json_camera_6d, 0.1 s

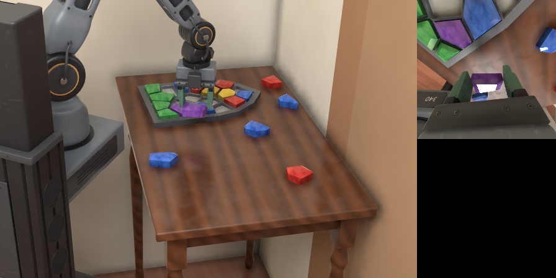R -31 -97 1776, -2 87 50, 99 7 -9, 60. Base. Camera 1680, 3 -86 -50
{"arm": {"position": [-0.031, -0.097, 1.776], "rotation": [0.113, -0.493, 0.863, 0.993, 0.071, -0.089], "gripper": 0.060}, "base": [0.000, 0.000, 0.000]}

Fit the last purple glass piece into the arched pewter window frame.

{"arm": {"position": [-0.043, -0.131, 1.834], "rotation": [0.196, -0.491, 0.849, 0.980, 0.117, -0.159], "gripper": 0.053}, "base": [0.000, 0.000, 0.000]}
